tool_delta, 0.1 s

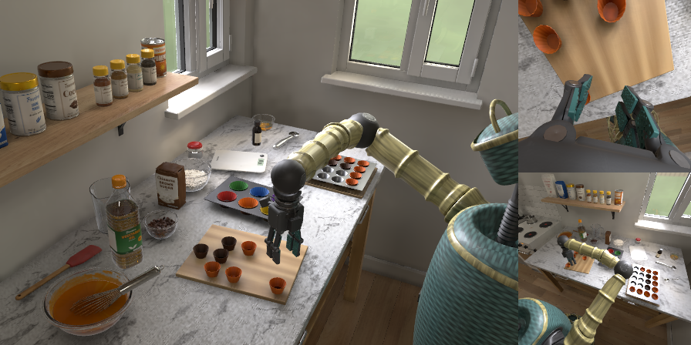R 97 813 1049, 1 100 0, 85 -1 53, 52. Base. Camera 913, 2 48 88, 100 -4 0

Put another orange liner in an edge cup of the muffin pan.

R465462508501500499500 B500500500
